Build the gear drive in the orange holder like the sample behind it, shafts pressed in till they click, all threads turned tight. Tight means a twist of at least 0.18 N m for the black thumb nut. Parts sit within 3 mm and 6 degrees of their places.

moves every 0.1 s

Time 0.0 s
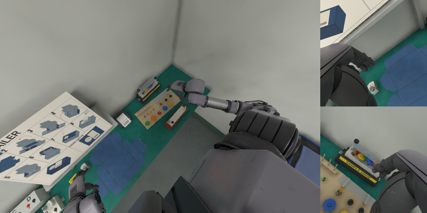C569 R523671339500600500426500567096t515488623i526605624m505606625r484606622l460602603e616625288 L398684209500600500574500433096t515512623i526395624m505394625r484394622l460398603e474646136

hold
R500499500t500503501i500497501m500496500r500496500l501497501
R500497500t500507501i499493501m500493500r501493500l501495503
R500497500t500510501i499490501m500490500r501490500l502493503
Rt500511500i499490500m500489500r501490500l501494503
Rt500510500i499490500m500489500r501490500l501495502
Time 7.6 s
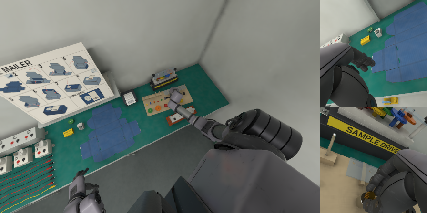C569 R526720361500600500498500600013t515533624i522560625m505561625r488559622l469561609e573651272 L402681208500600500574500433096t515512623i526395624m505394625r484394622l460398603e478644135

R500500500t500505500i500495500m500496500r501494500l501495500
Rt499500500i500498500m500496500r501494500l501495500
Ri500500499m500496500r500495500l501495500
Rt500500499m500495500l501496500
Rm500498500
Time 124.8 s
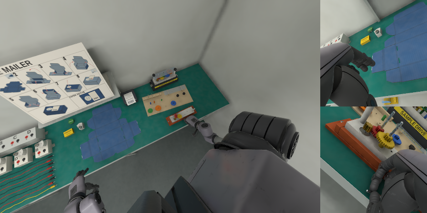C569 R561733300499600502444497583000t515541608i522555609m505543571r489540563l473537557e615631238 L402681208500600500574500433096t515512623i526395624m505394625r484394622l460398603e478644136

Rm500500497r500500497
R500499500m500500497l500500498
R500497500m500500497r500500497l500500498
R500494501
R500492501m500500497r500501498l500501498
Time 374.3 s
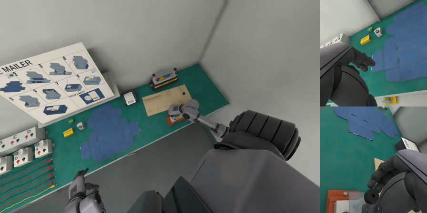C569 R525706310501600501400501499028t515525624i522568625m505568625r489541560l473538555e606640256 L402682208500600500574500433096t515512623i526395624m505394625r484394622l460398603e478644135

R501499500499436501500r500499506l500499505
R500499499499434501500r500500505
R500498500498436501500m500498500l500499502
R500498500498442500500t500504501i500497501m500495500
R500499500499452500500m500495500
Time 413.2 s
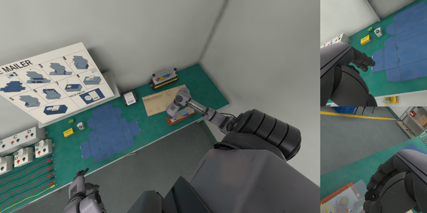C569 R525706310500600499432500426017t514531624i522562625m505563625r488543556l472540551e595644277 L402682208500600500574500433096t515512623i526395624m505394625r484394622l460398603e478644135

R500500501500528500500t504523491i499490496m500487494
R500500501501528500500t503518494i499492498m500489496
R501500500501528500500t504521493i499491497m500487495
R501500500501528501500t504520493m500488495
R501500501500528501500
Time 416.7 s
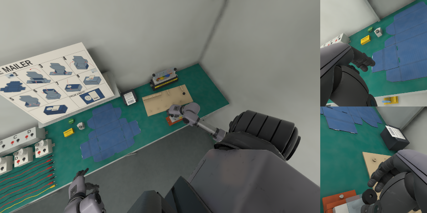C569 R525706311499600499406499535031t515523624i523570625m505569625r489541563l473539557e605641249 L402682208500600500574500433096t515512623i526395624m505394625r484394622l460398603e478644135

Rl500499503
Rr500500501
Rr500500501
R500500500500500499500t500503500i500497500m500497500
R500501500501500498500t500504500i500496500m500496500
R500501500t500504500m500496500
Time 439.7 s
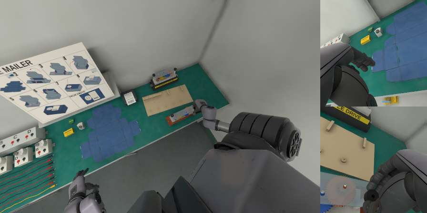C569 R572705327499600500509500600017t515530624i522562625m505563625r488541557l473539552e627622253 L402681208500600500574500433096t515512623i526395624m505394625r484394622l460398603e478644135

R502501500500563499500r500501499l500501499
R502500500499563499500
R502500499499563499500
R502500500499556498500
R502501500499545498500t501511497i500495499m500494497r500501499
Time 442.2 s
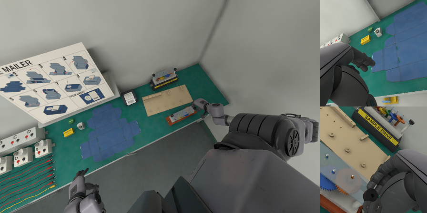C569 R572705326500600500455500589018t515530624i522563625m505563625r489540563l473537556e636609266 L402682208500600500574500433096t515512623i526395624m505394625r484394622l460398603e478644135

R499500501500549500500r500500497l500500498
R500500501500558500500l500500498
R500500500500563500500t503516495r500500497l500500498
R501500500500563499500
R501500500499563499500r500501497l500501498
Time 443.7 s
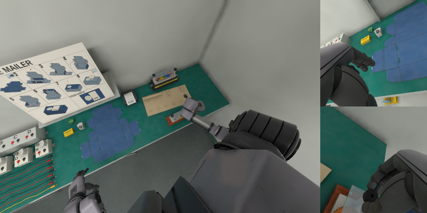C569 R572705326500600500595500531022t515528624i522565625m505565625r488541558l473538552e602643256 L402681208500600500574500433096t515512623i526395624m505394625r484394622l460398603e478644135

R500500500500441500500i500503500m500503500
R500500500501437500500r500500501l500500502
R500499499501435501500t500501500r500500504l500499504
R499499499500436501500t500501500r500499506l500499505
R498499499500436501500t500502500i500498500m500498500r500500507l500499505
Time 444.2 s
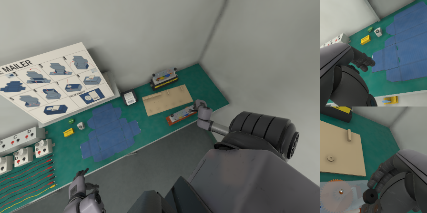C569 R572705326501600500512500599028t515525624i522568625m505568625r489540562l473538556e625624252 L402681208500600500574500433096t515512623i526395624m505394625r484394622l460398603e478644135

R499500499500443501500t500505500i499494500m500495500
R499500498499452502500t500505500m500495500r500500502l500500502
R499500499499467502500t500505500i500495500m500495500
R499500499499479501500t500503499i500498499m500499499
R500500499500490500500t500509497i500496498m500496498r500500498l500501499
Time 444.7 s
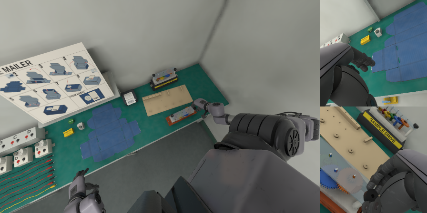C569 R572705326500600500442500582020t516529625i522563626m505563626r489540566l473537559e637606270 L402682208500600500574500433096t515512623i526395624m505394625r484394622l460398603e478644135

Rt501515495i499493497m500493496r500500497l500500497
Rt501516495i499492498m500492497r500500497
Ri499491498r500500497l500500498
Rm500492497r500500497l500500498
Rr500500497l500500498
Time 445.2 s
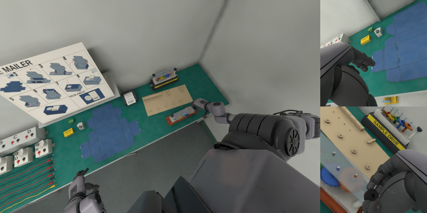C569 R572705326500600500440500580017t516530624i522562625m505563625r489540561l473538556e637605271 L402681208500600500574500433096t515512623i526395624m505394625r484394622l460398603e478644135

R499499501t500513497i500494498m500493498r500500497l500500498
Rt499510497i500495498m500495498r500501497l500501498
Rl500501498
Rr500501498l500501498
Rt501511497r500501498l500501498
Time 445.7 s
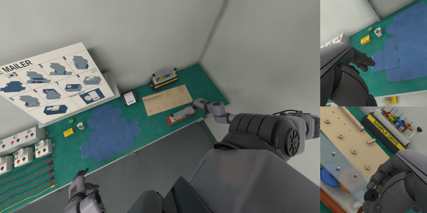C569 R572705326500600500440500580018t515530624i522562625m505563625r488541557l473539552e637605271 L402682208500600500574500433096t515512623i526395624m505394625r484394622l460398603e478644135

hold
R500499501500503500500
R500499501500508500500r500501500l500501499
R500499500500518500500
R500500500500531500500
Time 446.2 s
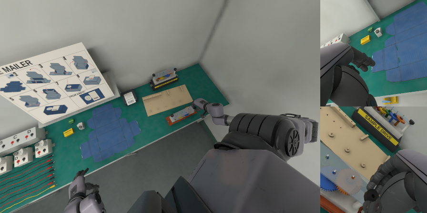C569 R572705326500600500455500589018t515530624i522562625m505563625r488543556l472540551e636607268 L402682208500600500574500433096t515512623i526395624m505394625r484394622l460398603e478644135

R500500501500544500500
R500500501500555500500
R501499501500561500500t502512497m500493497
R501499501500563499500t502514496i500494498m500492497
R501499501500563499500t502516495i499493498
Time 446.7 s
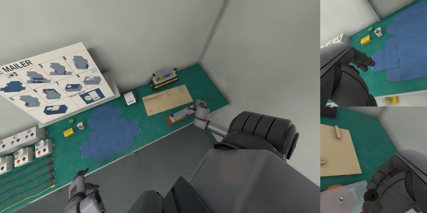C569 R572705327499600500540501592018t515530624i522562625m505563625r488543556l472540551e619630250 L402681208500600500574500433096t515512623i526395624m505394625r484394622l460398603e478644135

R501500500500565499500
R501500500500560499500
R501500500499551498500
R501499500499539499500t501508498i500496499m500496498
R501499500499527499500t500499500i500499500m500499500
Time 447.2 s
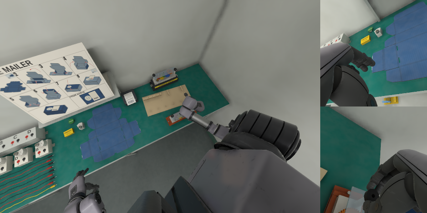C569 R572705326499600500598501520018t515530624i522562625m505564625r488543556l472540551e599644259 L402682208500600500574500433096t515512623i526395624m505394625r484394622l460398603e478644135

Ri500501500m500500499
R501500501500497499500t500499500m500501500
R501500500500483500500i500501500
R500500500500469500500t500499500i500501500m500501500
R500500500500456500500t500498500i500503500m500503500
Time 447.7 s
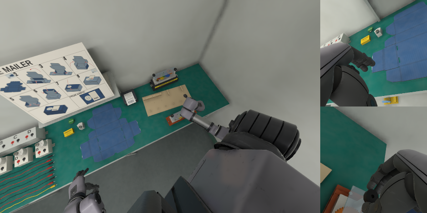C569 R572705327500600499593500538023t515527624i522564625m505565625r488543556l472540551e600644257 L402682208500600500574500433096t515512623i526395624m505394625r484394622l460398603e478644135

R500500500500445500500t500498500
R500500500501438500500
R500499500501435501500i500501500m500501500r500498504l500498504
R499499499501435501500i500501500r500498506l500499504
R499499499500434501500i500501500l500499504
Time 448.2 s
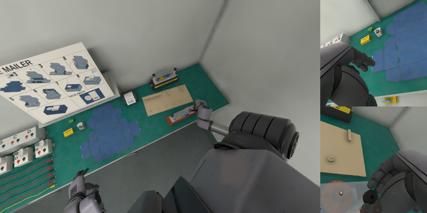C569 R572705327501600500511500599027t515525624i522567625m505568625r489541561l473539554e622627251 L402682208500600500574500433096t515512623i526395624m505394625r484394622l460398603e478644135

R499499499500439501500t500504500i500497500m500496500r500499507l500499506
R499499499500448501500t500505500i500496500m500495500
R499500498500460501500t500500501i500495500m500495500
R499500498499473501500t500501500i500500499m500500499
Rt500506498i500498499m500499499r500500499l500500499
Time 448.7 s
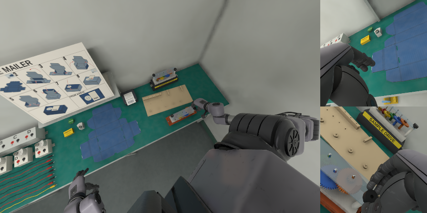C569 R572705326501600500443501582022t515527625i522564625m505564625r489540566l473538559e636606269 L402682208500600500574500433096t515512623i526395624m505394625r484394622l460398603e478644135

R500500499500501501500t501512497i500496499m500496498r500500497l500500497
R500501500500516501500t500507498i500498500m500497499
R499500501500531500500i500497500m500496499r500500497l500500498
R499500501500544500500t501508498i500497499r500500497l500500498
R500500501500554500500t502510497i500496498m500495498r500500497l500500498
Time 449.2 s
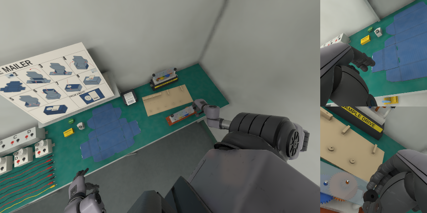C569 R572705326500600500486500599019t514529624i522563625m505564625r489540562l473538556e633614260 L402682208500600500574500433096t515512623i526395624m505394625r484394622l460398603e478644135

R501500501500561500500t502512497i500496499m500494498r500500497l500500498
R501500500500565499500t502513497i500495499r500501497l500501498
R500500500500564499500t502515496i500494499m500493498l500501498
R501501500499565499500r500501498l500501498
R501500500499560499500t502515496i499492498m500491497r500501498l500501498
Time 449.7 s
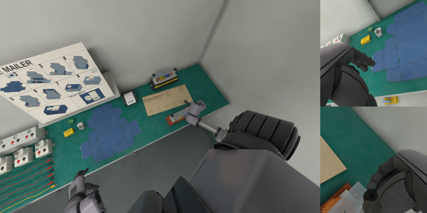C569 R572705327499600500583501556018t515530624i522563625m505563625r488541558l473539553e608639251 L402681208500600500574500433096t515512623i526395624m505394625r484394622l460398603e478644135

R501500499499551499500
R501500499499539499500t501508498i500496499m500496499
R500500500499527499500t500500499i500501500m500501500r500499501l500499501
Rt500499500
R500500499500498499500i500501500m500501500
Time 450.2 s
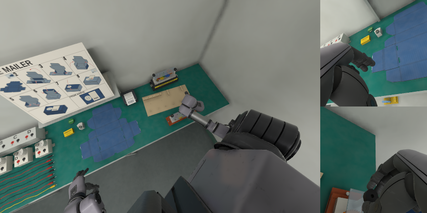C569 R572705327500600500600500510021t515529624i522564625m505565625r488541557l473539552e598645261 L402682208500600500574500433096t515512623i526395624m505394625r484394622l460398603e478644135

R500501499500483500500i500501500m500501500
R500501500500470500500t500499500i500501500
R500500500500457500500t500498500i500503500m500503500
R500500500500446500500i500502500
R500500499500438500500m500501500
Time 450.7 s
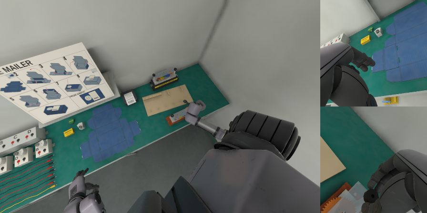C569 R572705326501600499571500571026t515527624i522567625m505568625r488541558l473538553e607640252 L402682208500600500574500433096t515512623i526395624m505394625r484394622l460398603e478644135

R499499500501436501500i500501500r500500502l500500502
R499499500501435501500t500499500m500501500r500500505l500499504
R499499499500435501500m500501500r500499506l500499505
R499499499500440501500t499500500i500496500m500496500r500500506l500499505
R499499499500447502500i500495500m500495500r500500504
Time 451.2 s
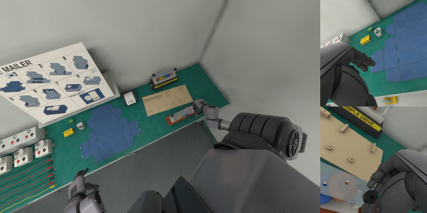C569 R572705326501600500471500596025t515526624i522566625m505566625r489540565l473537559e632616259 L402682208500600500574500433096t515512623i526395624m505394625r484394622l460398603e477644135

R499500499499460501500i500495500m500495500
R500500498499473501500t500503500i500499500m500499500
R499500499500486501500t501509498i500497499m500497498r500500499l500501499
R500500499500494501500t501515496i500495498m500495497r500500497l500500497
Rt501517495i499492497m500492497
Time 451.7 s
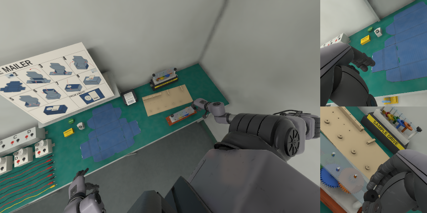C569 R572705326500600500440500580019t515529624i522563625m505563625r489540565l473538558e637605271 L402682208500600500574500433096t515512623i526395624m505394625r484394622l460398603e478644135

Rr500500497l500500498
Rr500500497l500500498
R500500501500503500500l500500498
R500500501500508500500r500500497l500500498
R499500500500518500500l500501498
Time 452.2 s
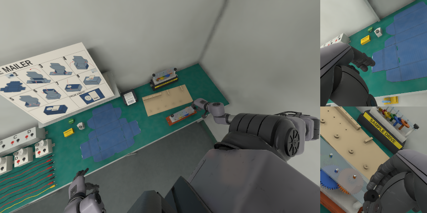C569 R572705326500600500446500584018t514529624i522562624m505563625r489540560l473537554e637606270 L402682208500600500574500433096t515512623i526395624m505394625r484394622l460398603e478644135

R500500501500530500500r500501497l500501498
R500500501500543500500t502513497i500495499m500494498r500501497l500501498
R501500501500555499500t502510498i500496499m500495498l500501498
R501500501500562499500r500501498
R502500500500563499500t502512497m500494498l500501499
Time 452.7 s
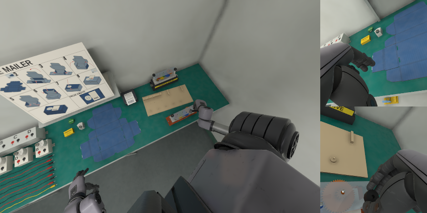C569 R572705327499600500530500595018t514529624i522562625m505563625r488542556l472539552e624625252 L402681208500600500574500433096t515512623i526395624m505394625r484394622l460398603e478644135

R502500500500564499500t502514496i500494498m500493497r500502499l500501499
R502501500499564499500t502515496m500492497
R501501500499559499500
R501500500499552499500
R501500499500539499500t501507498i500496499m500496498
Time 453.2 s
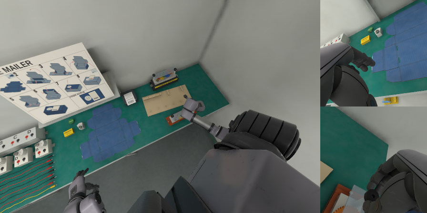C569 R572705326499600500597501526018t515530624i522562625m505563625r488543555l472540551e601643256 L402682208500600500574500433096t515512623i526395624m505394625r484394622l460398603e478644135

R501500500500527499500t500499500i500499500m500499500
Ri500501500m500500499
R500500500499498499500t500499500m500501500
R500501499499483499500t500499500i500501500
R501501499500470500500t500499500i500501500m500501500
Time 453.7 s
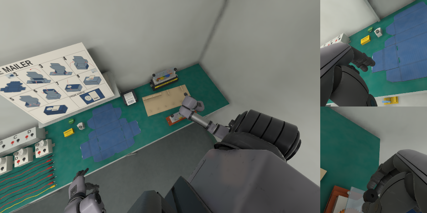C569 R572705326500600499597500524022t515528624i522564625m505565625r488543555l472540551e598645259 L402682208500600500574500433096t515512623i526395624m505394625r484394622l460398603e478644135

R501500500500456500500t500497500i500502500m500502500
R500500500501445500500t500498500
R499500501501438501500m500502500l500500501
R500500500501434501500i500502500r500498504l500499504
R500499500501435501500m500501500r500497506l500499504
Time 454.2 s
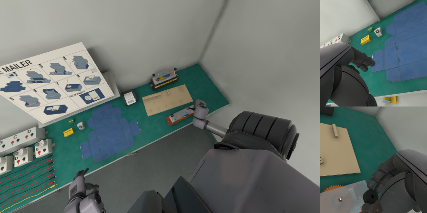C569 R572706327501600500533500594027t515526624i522567625m505568625r488542557l472539553e617632250 L402682208500600500574500433096t515512623i526395624m505394625r484394622l460398603e478644135

R499498499500436501500r500498507l500499505
R498499499500439501500t500503500i500497500m500497500r500499507l500498506
R499499499500447501500t500505500i500496500m500495500
R499500498500459501500t501500500
R499500499500473501500t500499500i500496500m500496500
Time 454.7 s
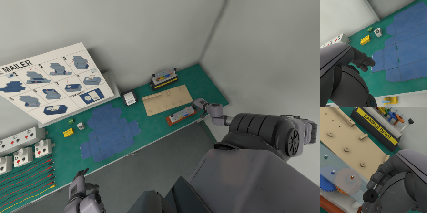C569 R572705326501600500447500585022t515527624i522564625m505564625r489540566l473537560e636608266 L402682208500600500574500433096t515512623i526395624m505394625r484394622l460398603e478644135

R500500499t500504499i500499500m500499499l500500499
R500500499499502501500t501511498i500497499m500497498r500500497l500500498
R500500500499517500500l500500497
R499500501500531500500t501510497i500496498m500495498r500500497
R499500500500544500500i500495498r500500497l500500497
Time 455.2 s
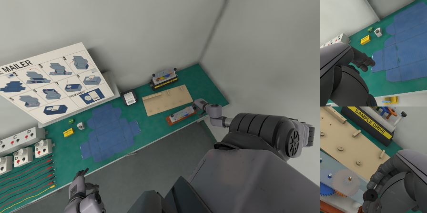C569 R572705326500600500468500595019t515530624i522563625m505564625r489540562l473537557e635610264 L402682208500600500574500433096t515512623i526395624m505394625r484394622l460398603e478644135

R500500500500554500500t501511497m500494498
R500500501500562499500t501513497i500494499m500493498r500500497l500500498
R500500501500564499500t502514496i499493498m500493497r500501497l500500498
R500500500500565499500l500501498
R501500500500565499500r500501497l500501498
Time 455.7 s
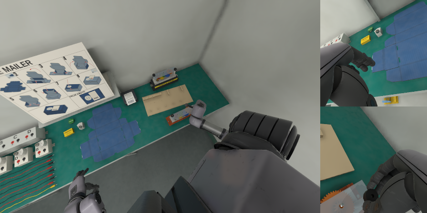C569 R572705326499600500569501573018t515530624i522563625m505563625r488541558l473538553e613635250 L402681208500600500574500433096t515512623i526395624m505394625r484394622l460398603e478644135

R500500500500559499500r500501498l500501498
R500500500499551499500
R500500499499540499500t501507498i500497499m500496499
R501499499499526499500t500499500i500499500m500499500r500499501l500500501
Ri500501500m500501500
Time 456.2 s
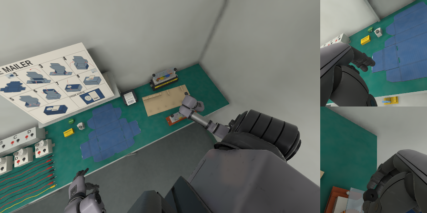C569 R572705326500600500599500513019t515530624i522564625m505564625r488542557l473538552e598645260 L402682208500600500574500433096t515512623i526395624m505394625r484394622l460398603e478644135

R500500500500498499500t500499500
R500500500500484500500i500501500m500501500
R500500500500470500500t500499500i500501500m500501500
R500500500500456500500t500498500i500502500m500502500
R500501500500445500500i500501500
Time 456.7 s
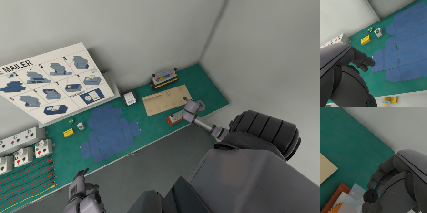C569 R572705327500600499589500545023t515527624i522565625m505566625r488541557l473538553e603642254 L402682208500600500574500433096t515512623i526395624m505394625r484394622l460398603e478644135

R500500499501438500500
R500499500501436501500t500499500i500501500r500500503l500499502
R499499500500435501500m500501500r500499506l500499504
R499499500500434501500i500502500l500499505
R499499499500439501500t500503500i500498500m500497500r500499506l500500505
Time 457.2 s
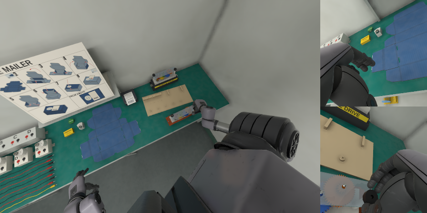C569 R572705326501600500488500599027t515526624i522567625m505568625r489540563l473537557e628621254 L402682208500600500574500433096t515512623i526395624m505394625r484394622l460398603e478644135

R499499498500448502500t500504500i500497500m500496500
R499500498500460502500m500496500
R500500499499474501500t500499500i500497500m500496500
R500501499499486500500i500497500m500501500
R499500500500494500500t500502500i500501500m500499500
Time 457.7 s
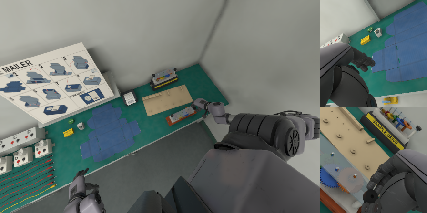C569 R572705326501600500440501580022t515526624i522563625m505564625r489540566l473538560e637605270 L402682208500600500574500433096t515512623i526395624m505394625r484394622l460398603e478644135

R499500499500498501500t500510498i500498499m500497498r500501498l500500498
R500500500t501516496i500495498m500493497r500500497
Rt501512497i500496499m500494498r500500497l500500497
Ri500495499m500494498r500500497
R499500500500501500500r500500497l500500498
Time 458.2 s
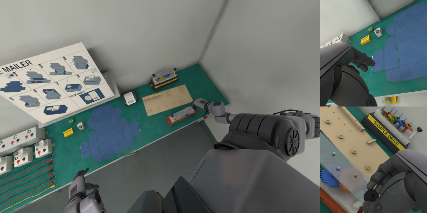C569 R572705326500600500440500580019t515529624i522563625m505563625r489540562l473538556e637605271 L402682208500600500574500433096t515512623i526395624m505394625r484394622l460398603e478644135

R499500500500506500500r500500497l500500498
R500500500500513500500r500500497l500500498
R500500501500525500500
R500500501500537499500t502511497i500496499r500501497l500501498
R500500501500549499500
